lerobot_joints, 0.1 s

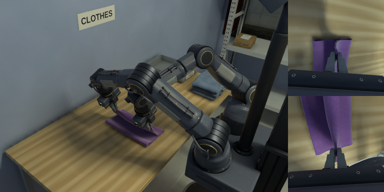R joints -55 69 3 61 -23 88 69, 361 181 87, -2 -37 -93, -4 -93 37, 6. L joints 9 46 12 71 -7 65 0, 580 173 88, -1 -37 -93, -4 -93 37, 6. Torso joints 459. Base. Camera -135 934 842, 48 -68 -55, -80 -59 3
{"right_j1.pos": -55.3, "right_j2.pos": 69.2, "right_j3.pos": 3.2, "right_j4.pos": 60.8, "right_j5.pos": -23.2, "right_j6.pos": 88.1, "right_j7.pos": 68.9, "right_grip.pos": 5, "left_j1.pos": 8.9, "left_j2.pos": 46.0, "left_j3.pos": 11.8, "left_j4.pos": 70.7, "left_j5.pos": -7.4, "left_j6.pos": 64.8, "left_j7.pos": 0.5, "left_grip.pos": 5, "t1.pos": 459.5, "forward.pos": 0.0, "left.pos": 0.0, "turn_left.pos": 0.0}

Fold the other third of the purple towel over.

{"right_j1.pos": -56.5, "right_j2.pos": 75.1, "right_j3.pos": 2.6, "right_j4.pos": 53.7, "right_j5.pos": -23.4, "right_j6.pos": 92.8, "right_j7.pos": 68.5, "right_grip.pos": 6, "left_j1.pos": 12.8, "left_j2.pos": 47.4, "left_j3.pos": 13.2, "left_j4.pos": 70.5, "left_j5.pos": -5.4, "left_j6.pos": 64.0, "left_j7.pos": -3.4, "left_grip.pos": 6, "t1.pos": 459.5, "forward.pos": -0.1, "left.pos": 0.1, "turn_left.pos": 0.0}
